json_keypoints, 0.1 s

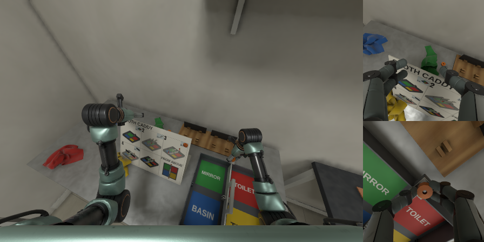R 432 -300 877, 0 0 -100, 50 -87 0, 20, tips 0 -19 145, 12 18 146, -12 19 146. L 545 238 1127, 69 0 -72, 0 -100 0, 59, tips 0 39 146, 12 -38 147, -12 -38 147. Base. Head 0 49. Camera 131 0 1555, 66 0 -75, 0 -100 0
{"right": {"points": [432.1, -300.2, 997.4, 422.3, -282.7, 877.4, 442.2, -317.4, 877.4], "thumb": [0.0, -18.5, 145.2], "index": [11.5, 18.1, 146.0], "middle": [-11.5, 19.1, 146.2]}, "left": {"points": [461.5, 238.2, 1213.4, 544.6, 198.5, 1126.8, 544.7, 277.9, 1126.9], "thumb": [0.0, 38.7, 145.8], "index": [11.5, -37.9, 146.7], "middle": [-11.5, -37.9, 146.7]}, "base": [0.0, 0.0, 0.000], "head": [0.000, 0.849]}

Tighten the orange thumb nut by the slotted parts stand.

{"right": {"points": [432.7, -300.1, 997.4, 432.8, -287.7, 877.4, 433.9, -312.7, 877.4], "thumb": [0.0, -7.6, 140.8], "index": [11.5, 10.4, 143.5], "middle": [-11.5, 12.3, 143.7]}, "left": {"points": [461.9, 237.9, 1213.4, 544.8, 197.9, 1126.7, 545.0, 278.0, 1126.8], "thumb": [0.0, 38.2, 145.8], "index": [11.5, -38.2, 146.7], "middle": [-11.5, -38.2, 146.7]}, "base": [0.1, 0.0, 0.000]}
